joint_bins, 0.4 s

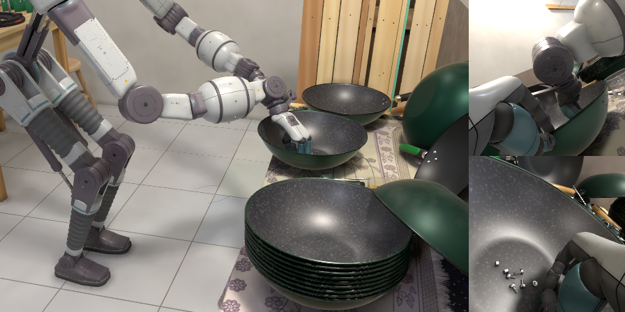R joints 60 -1 -43 69 -20 -86 83, 793 34 554, 4 -2 -100, 74 -67 4, 0, tips 24 48 134, 28 66 136, 9 55 86. L joints 42 51 -41 96 -22 13 66, 699 194 655, 49 -46 -74, -54 51 -67, 0, tips 22 -55 151, 29 -72 154, 6 -73 153. Torso joints 393. Base. Camera 923 -1478 1347, -20 87 -46, 97 23 2

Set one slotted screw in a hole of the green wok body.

128 128 129 131 128 125 126 0 128 128 128 128 128 128 128 128 126 128 128 128 128 128 128 128 0 128 128 128 128 128 128 127 127 128 128 128 128 128
